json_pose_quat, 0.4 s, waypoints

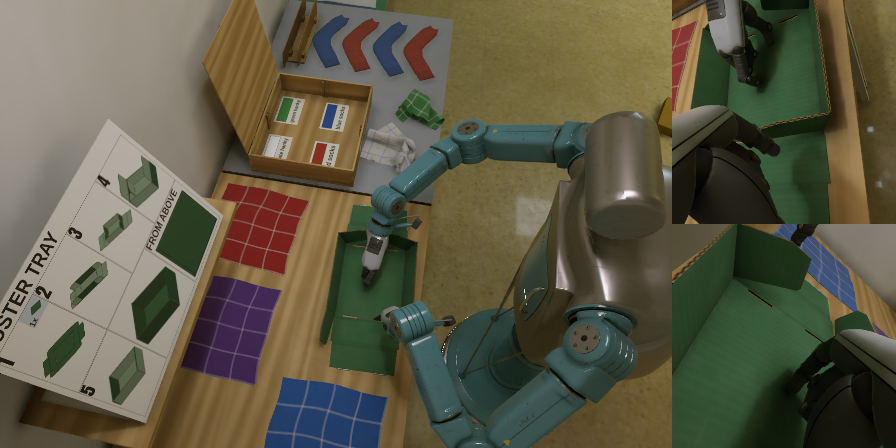R 526 16 8, 0 0 -100, 17 99 0, 38, tips 15 10 114, 15 83 115, 6 44 75. L 422 223 99, -23 27 -94, -61 71 35, 71, tips 15 12 123, 15 -105 124, 6 -44 75. Base. Camera 467 628 1256, 13 -50 -85, -97 -25 0
{"right": {"position": [0.526, 0.016, 0.008], "rotation": [0.002, 0.086, 0.996, 0.000], "gripper": 0.038, "thumb": [0.015, 0.010, 0.114], "index": [0.015, 0.083, 0.115], "middle": [0.006, 0.044, 0.075]}, "left": {"position": [0.422, 0.223, 0.099], "rotation": [0.062, 0.339, -0.923, -0.168], "gripper": 0.071, "thumb": [0.015, 0.012, 0.123], "index": [0.015, -0.105, 0.124], "middle": [0.006, -0.044, 0.075]}, "base": [0.000, 0.000, 0.000]}

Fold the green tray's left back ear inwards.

{"right": {"position": [0.526, 0.015, 0.001], "rotation": [0.000, 0.087, 0.996, 0.000], "gripper": 0.037, "thumb": [0.016, 0.011, 0.115], "index": [0.016, 0.082, 0.115]}, "left": {"position": [0.475, 0.248, 0.120], "rotation": [0.078, 0.422, -0.888, -0.163], "index": [0.016, -0.105, 0.124], "middle": [0.006, -0.043, 0.075]}}
